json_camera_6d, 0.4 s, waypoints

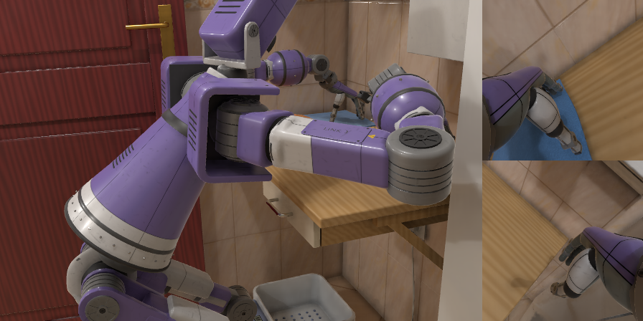R 407 -8 1102, 17 90 39, 85 -33 41, 43, tips 15 18 124, 21 76 125, 4 76 125, -12 76 122. L 369 -148 1729, 7 94 32, -96 15 -24, 96, tips 15 10 124, 21 -102 125, 4 -105 125, -13 -106 122. Base. Camera 1268, -5 -94 -33
{"right": {"position": [0.407, -0.008, 1.102], "rotation": [-0.503, -0.264, 0.823, 0.848, -0.335, 0.411], "gripper": 0.043, "thumb": [0.015, 0.018, 0.124], "index": [0.021, 0.076, 0.125], "middle": [0.004, 0.076, 0.125], "ring": [-0.012, 0.076, 0.122]}, "left": {"position": [0.369, -0.148, 1.729], "rotation": [0.274, 0.294, -0.916, -0.959, 0.154, -0.238], "gripper": 0.096, "thumb": [0.015, 0.010, 0.124], "index": [0.021, -0.102, 0.125], "middle": [0.004, -0.105, 0.125], "ring": [-0.013, -0.106, 0.122]}, "base": [0.000, 0.000, 0.000]}

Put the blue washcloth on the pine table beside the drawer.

{"right": {"position": [0.407, -0.009, 1.102], "rotation": [-0.503, -0.263, 0.824, 0.848, -0.335, 0.411], "gripper": 0.043, "thumb": [0.015, 0.018, 0.124], "index": [0.021, 0.076, 0.125], "middle": [0.004, 0.076, 0.125], "ring": [-0.012, 0.076, 0.122]}, "left": {"position": [0.366, -0.137, 1.751], "rotation": [0.283, 0.304, -0.910, -0.957, 0.155, -0.246], "gripper": 0.095, "thumb": [0.015, 0.011, 0.123], "index": [0.021, -0.105, 0.124], "middle": [0.004, -0.105, 0.125], "ring": [-0.012, -0.106, 0.122]}, "base": [0.000, 0.000, 0.000]}
